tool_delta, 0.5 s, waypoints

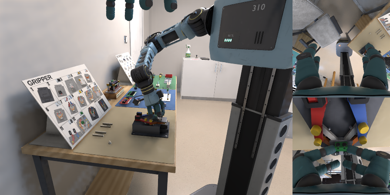R 67 343 692, 41 91 -8, 21 -1 98, 19, tips 19 -18 109, 19 18 109, -19 10 106, -19 -11 106. L -17 -47 294, 0 100 0, -50 0 87, 112, tips 19 66 131, 19 -66 131, -19 -66 131, -19 66 131. Base. Camera 401, 0 33 94, 100 0 0

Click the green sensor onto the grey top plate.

R499499498499499499512t500493500i500506500m500508501r500492501 L500500500500500500500 B500500500
